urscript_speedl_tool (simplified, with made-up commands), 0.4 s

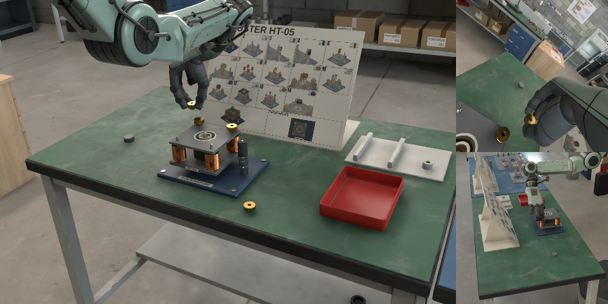R -113 435 1084, 1 100 2, -85 0 53, 17, tips 19 37 148, 30 72 150, 8 73 149, -13 52 67. Base. Camera 565, -2 47 88, 100 5 0

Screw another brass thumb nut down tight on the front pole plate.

speedl(in_tool([0.065, -0.141, -0.039, 0.00, 0.00, -1.28]), a=5)
rq_move(250)
set_thumb([0.000, 0.000, 0.000])
set_index([0.000, 0.000, 0.000])
set_middle([0.000, 0.000, 0.000])
set_ring([0.000, 0.000, 0.000])
set_base([0.000, 0.000, 0.000])
